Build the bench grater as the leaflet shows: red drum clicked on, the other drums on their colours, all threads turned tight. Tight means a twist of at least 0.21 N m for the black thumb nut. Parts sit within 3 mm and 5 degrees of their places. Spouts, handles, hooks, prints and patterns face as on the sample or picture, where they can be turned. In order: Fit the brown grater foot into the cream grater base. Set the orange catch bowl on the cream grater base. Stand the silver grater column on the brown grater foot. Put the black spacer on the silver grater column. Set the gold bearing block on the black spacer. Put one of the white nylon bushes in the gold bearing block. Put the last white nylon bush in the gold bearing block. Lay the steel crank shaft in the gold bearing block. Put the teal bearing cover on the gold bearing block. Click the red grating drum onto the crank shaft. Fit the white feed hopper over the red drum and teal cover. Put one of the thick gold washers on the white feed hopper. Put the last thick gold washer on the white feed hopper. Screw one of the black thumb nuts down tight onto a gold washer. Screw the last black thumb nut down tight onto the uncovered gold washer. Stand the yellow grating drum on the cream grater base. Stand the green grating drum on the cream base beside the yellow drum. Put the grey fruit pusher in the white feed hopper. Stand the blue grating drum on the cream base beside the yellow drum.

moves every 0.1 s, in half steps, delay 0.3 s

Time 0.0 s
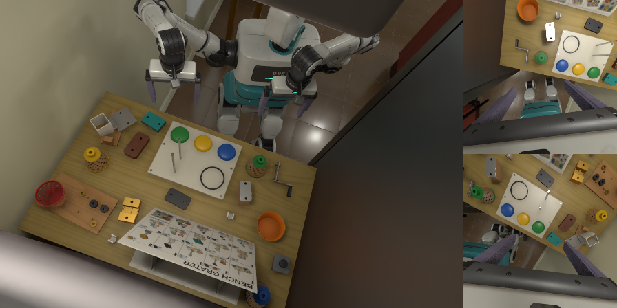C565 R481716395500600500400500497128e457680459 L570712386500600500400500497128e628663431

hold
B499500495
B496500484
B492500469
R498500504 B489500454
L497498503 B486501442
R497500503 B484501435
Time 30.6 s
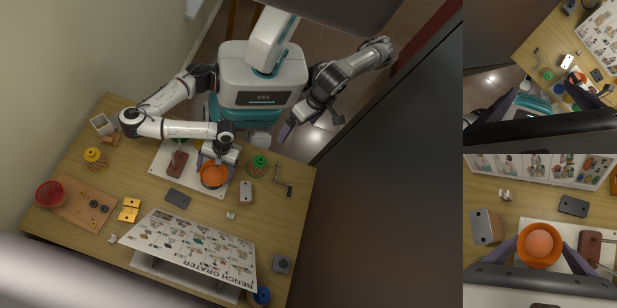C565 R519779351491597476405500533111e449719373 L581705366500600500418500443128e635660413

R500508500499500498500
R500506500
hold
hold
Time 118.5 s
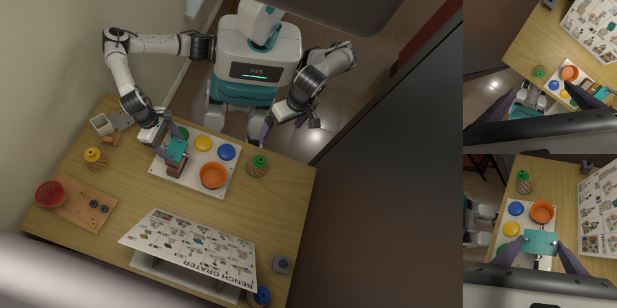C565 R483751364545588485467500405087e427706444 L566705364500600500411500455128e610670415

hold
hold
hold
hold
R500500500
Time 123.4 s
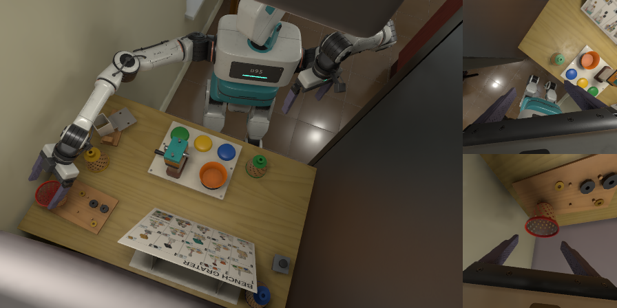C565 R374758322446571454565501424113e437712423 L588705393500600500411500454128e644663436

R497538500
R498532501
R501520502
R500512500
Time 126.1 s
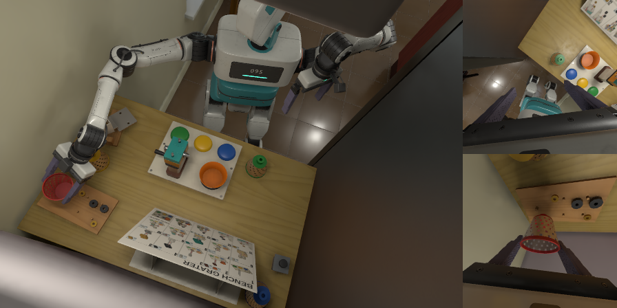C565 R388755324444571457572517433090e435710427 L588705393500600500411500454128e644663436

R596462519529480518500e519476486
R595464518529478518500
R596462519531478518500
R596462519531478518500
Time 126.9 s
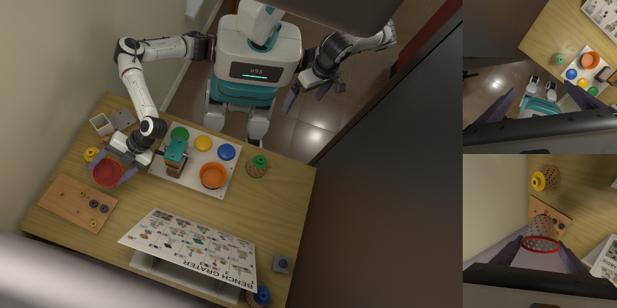C565 R429737333436569467576560476090e443697425 L588705393500600500411500454128e644663436

R595460518532480515500e568460478
R594460519532480515500e570468476
R595462518530480513500
R595462518530480513500
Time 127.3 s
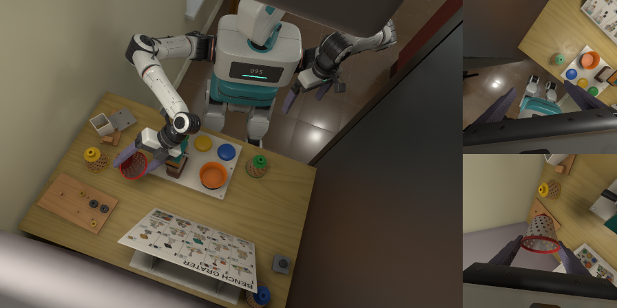C565 R451728337432568473570571504090e455688420 L588705393500600500411500454128e644663436

R592470518532480512500e584470487
R588482519532482512500e584476490
R584498517529482512500e576488490
R580518515528482510500e569498488
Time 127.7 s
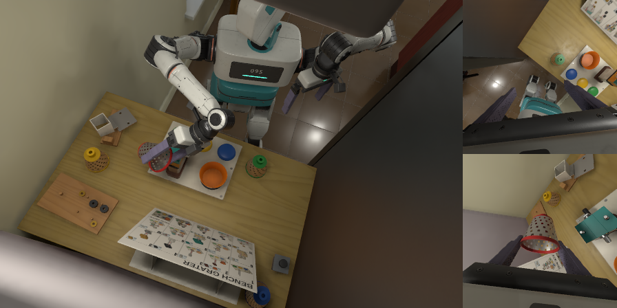C565 R472720341429567478559574532090e471682415 L588705393500600500411500454128e644663436

R577532515526484509500e573500489
R577546515526486509500e570510486
R578556514526484509500
R576564514526484509500
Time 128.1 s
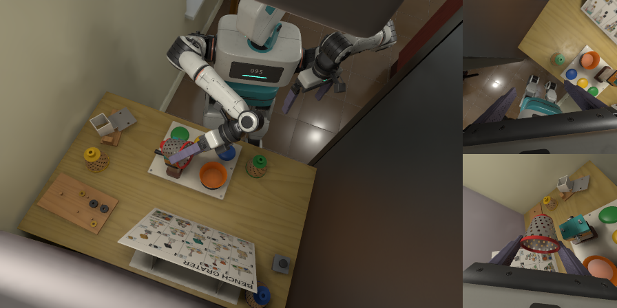C565 R490721345426565483547569555090e488678412 L588705393500600500411500454128e644663436

R567570513525486507500
R559576513521488506500
R546580510517492504500
R532582506513494502500
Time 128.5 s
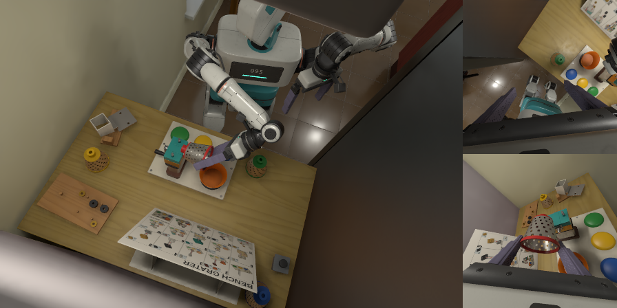C565 R507734348423562487535559573090e503683408 L588705393500600500411500454128e644663436

R512570505
R498550504
R490528504
R490512504
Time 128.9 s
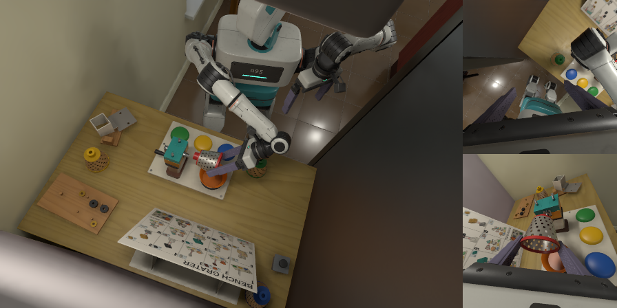C565 R516752350421561490528551581090e512693403 L588705393500600500411500454128e644663436

R491504502
R494500502
hold
hold
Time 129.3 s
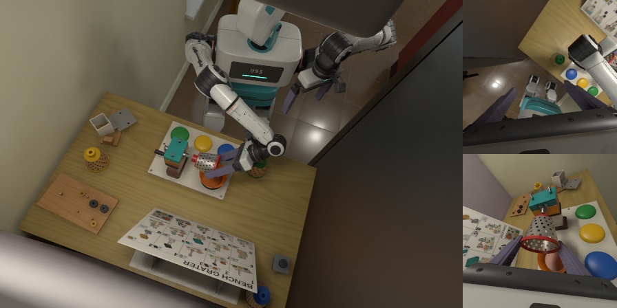C565 R514757351422561489529551581090e510695402 L588705393500600500411500454128e644663436

hold
R498498501501498502500
R496498501
R494498502
R493498504
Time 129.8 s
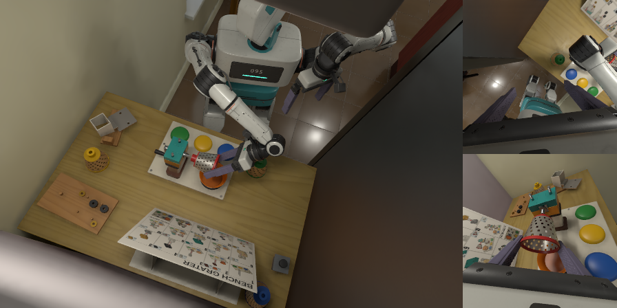C565 R514757351422561489529551581090e509695402 L588705393500600500411500454128e644663436

R491496505502500499500
R490498504
R490500504
R490500504
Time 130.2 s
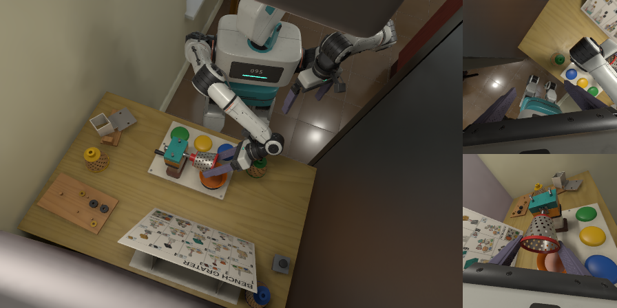C565 R512757352421561489528550582090e508694402 L588705393500600500411500454128e644663436

R490500504
R490500504
R490500504
R490500504
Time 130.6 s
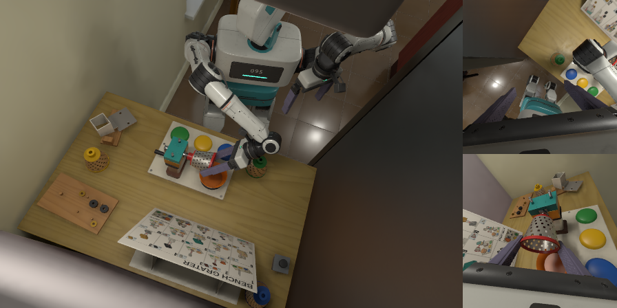C565 R510757353422561489528550582090e505693402 L588705393500600500411500454128e644663436

R490498504
R490498504
R490500504
R490500504
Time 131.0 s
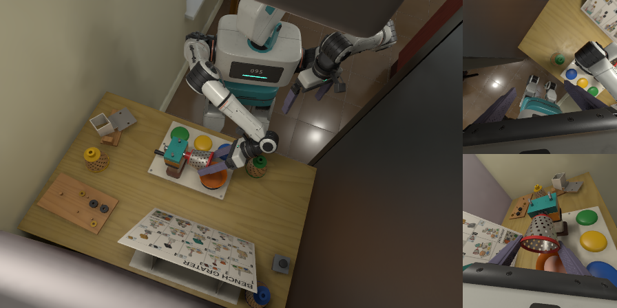C565 R508757353422561489528550582090e503692402 L588705393500600500411500454128e644663436

R490500504
R487500503
hold
hold
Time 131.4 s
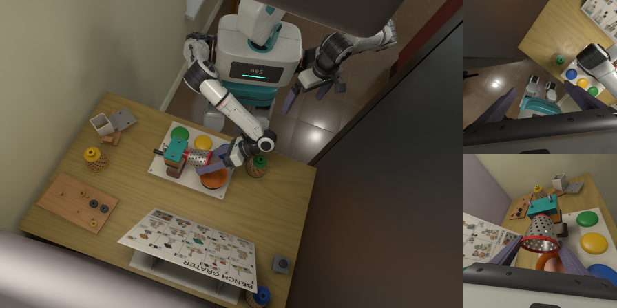C565 R506757354422561489527550582090e501691403 L588705393500600500411500454128e644663436

hold
R491502502
R493502501
R496502501
R500500500
R502500499
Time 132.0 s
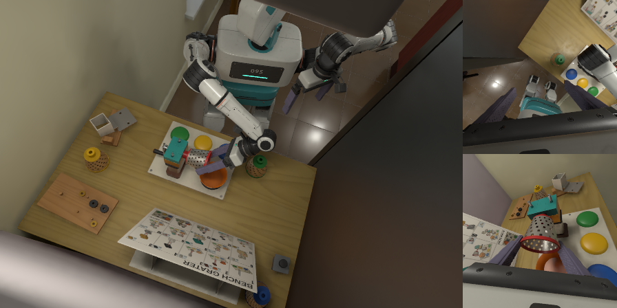C565 R506756354422562489528550582090e500691403 L588705393500600500411500454128e644663436

R504500499
R507498499
R509498498
R507498496
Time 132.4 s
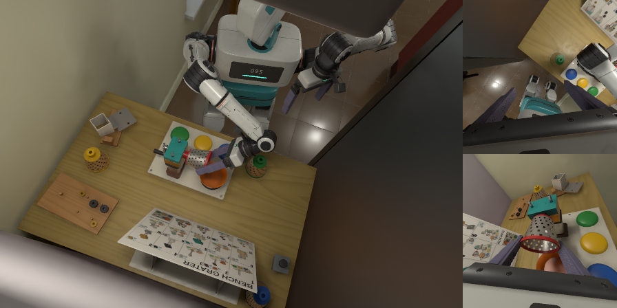C565 R506756354422562489528550582090e501691403 L588705393500600500411500455128e644663436

R506498498
hold
hold
hold
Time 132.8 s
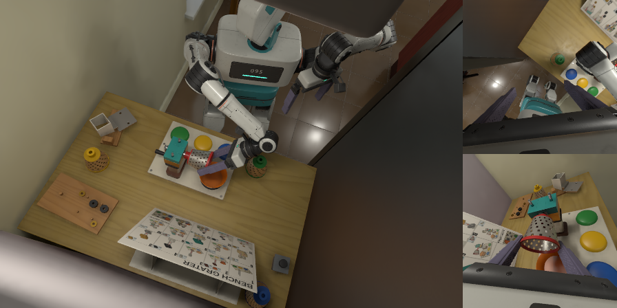C565 R508756353422562490528550582090e503692402 L588705393500600500411500454128e644663436

R500500500500500503518
hold
hold
R500498500
hold
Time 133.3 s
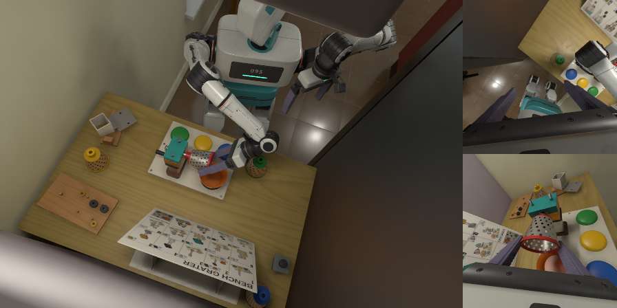C565 R508756353422561489528550582090e503692402 L588705393500600500411500454128e644663436

hold
hold
hold
R504498502
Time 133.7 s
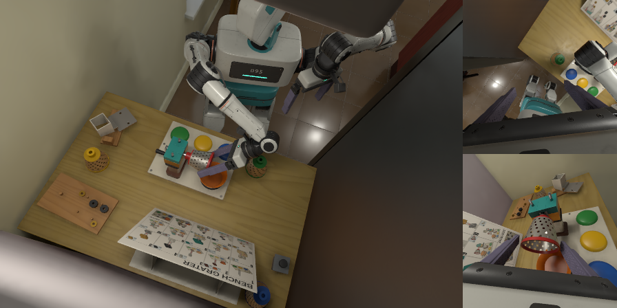C565 R509756353421561489528550582108e504692402 L588705393500600500411500454128e644663436

R510494502500500497500
R520486501
R528480502
R538472504
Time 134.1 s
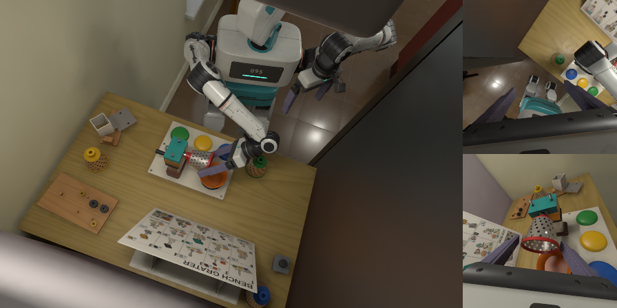C565 R509756353421561489528550582108e504692402 L588705393500600500411500454128e644663436

R541464504
R531454505502500499500
R514446507502500496471e513472521
R485440513500502494500e490454528
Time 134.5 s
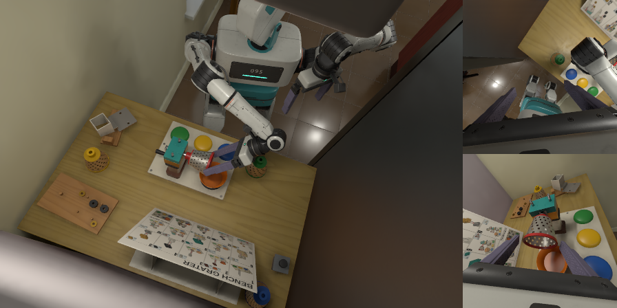C565 R515752354422562489528550582108e508691403 L588705393500600500411500454128e644663436

R462438520502504493500e467446532
R437450525503508492500e449442536
R421466531505510490500e431448536
R411480535505510488500e411462532
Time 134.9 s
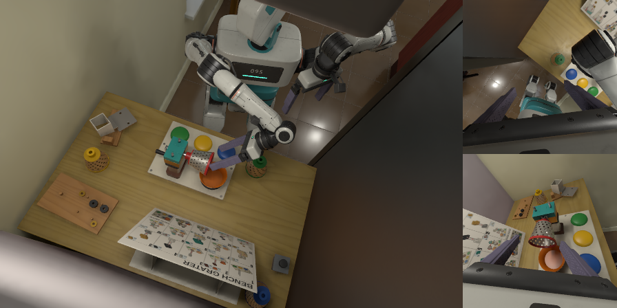C565 R518740356424564490530548582108e510685408 L588705393500600500411500454128e644663436

R407490536507510486500e402476530
R405498537507510486500e403486532
R407502536507510486500e405492535
R410506536505510488500
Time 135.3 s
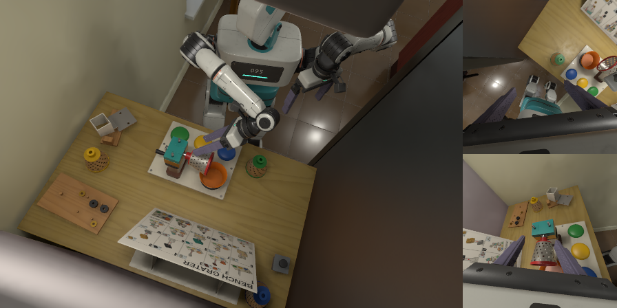C565 R501732362429570496538543582079e495674415 L588705393500600500411500454128e644663436

R410514536505510488500
R411526535506510489500
R411534535506510489500
R411538535506510489500
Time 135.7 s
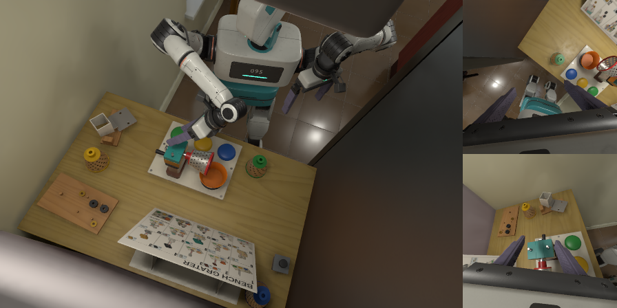C565 R481732370437577504548535580079e474672423 L588705393500600500411500454128e644663436

R412538537508510491500
R412538537508510491500
R411538535508510491500
R411538535508510491500
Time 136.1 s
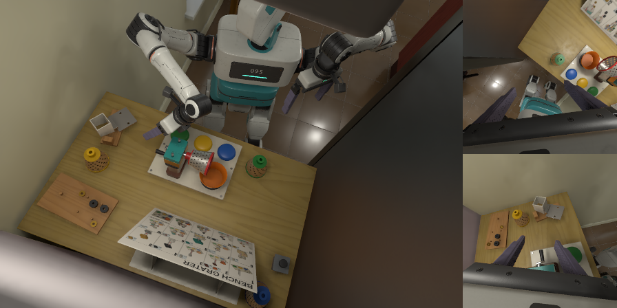C565 R461739378445582512557527578079e454678431 L588705393500600500411500454128e644663436

R411538535508510491500
R411538535508510491500
R411538535506510489500e450562533
R411536535506510489500e454566532
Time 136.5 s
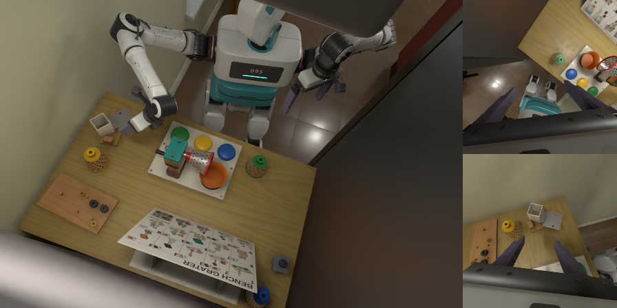C565 R441748386453586521565517574079e440687439 L588705393500600500411500454128e644663436

R413538534508510491500e464560529
R421534531508508493500e474548522
R436528527506508495500
R455520518505506496500
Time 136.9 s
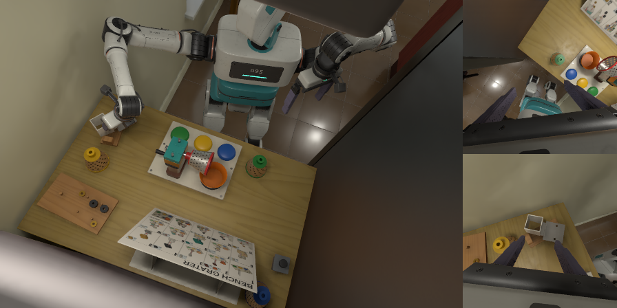C565 R421756394463588529572507570079e428700447 L588705393500600500411500454128e644663436

R472512511
R487504503500500500500
R496500501
hold
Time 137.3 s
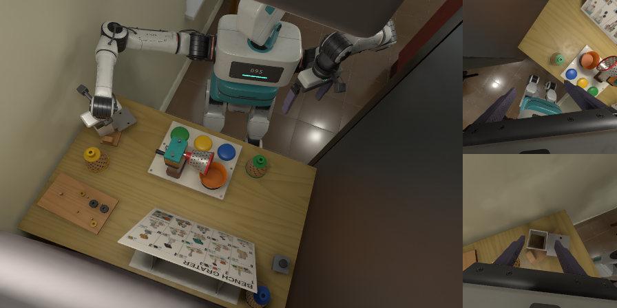C565 R407763400470588536576500565079e424708451 L588705393500600500411500454128e644663436

hold
hold
hold
hold
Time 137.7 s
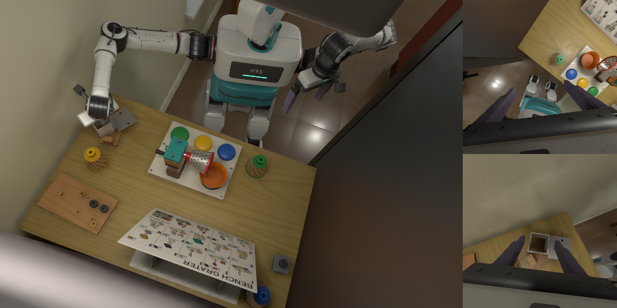C565 R405763401470588536576500565079e424708452 L588705393500600500411500454128e644663436

R500500497
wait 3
R500504500
R500510500
R498520501501502502500e496518498
R498530501e493528498
